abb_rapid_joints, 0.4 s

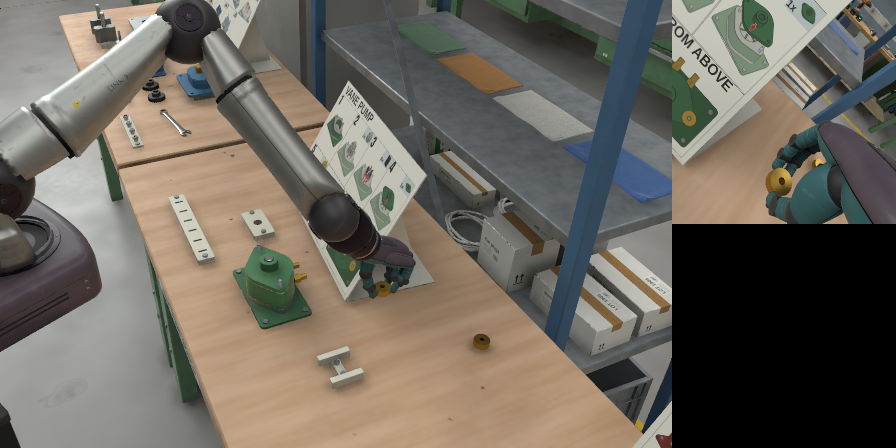R joints 8 68 -45 94 -64 -44 75, 536 -314 112, 1 0 -100, 97 -25 1, 22, tips 15 27 124, 24 64 125, 7 64 125, -10 42 57, -22 42 51. Torso joints 806. Base. Camera -226 -866 927, 61 53 -59, 66 -75 1
MoveAbsJ [7.6,67.5,-45.3,93.8,-64.3,-44.4,75.0], vmax, fine, tool0;
g_MoveTo 22.4;
Set_thumb [15.1,26.6,124.0];
Set_index [24.0,64.2,125.4];
Set_middle [6.5,63.8,125.4];
Set_ring [-9.9,41.8,56.7];
Set_little [-21.9,41.6,51.4];
Set_torso [805.7];
Set_base [0.0,0.0,0.0];

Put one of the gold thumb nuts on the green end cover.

MoveAbsJ [-5.1,60.0,-45.8,114.8,-52.4,-44.7,63.2], vmax, fine, tool0;
g_MoveTo 7.9;
Set_thumb [15.8,39.2,120.8];
Set_index [22.7,56.7,123.2];
Set_middle [6.3,57.3,123.1];
Set_ring [-10.7,42.5,56.0];
Set_little [-21.5,41.6,51.5];
Set_base [0.0,0.2,0.0];
